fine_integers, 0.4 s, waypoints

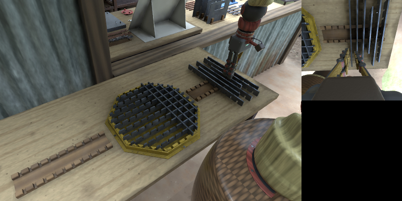R 472 -333 131, 0 -1 -100, 10 -99 1, 18. Base. Camera 13 376 662, 61 -38 -69, -50 -86 3
47154,-33308,13086,31298,1562,31,1786,0,0,0

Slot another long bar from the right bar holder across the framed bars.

53142,-32705,8023,31299,1562,31,1787,-11,2,1
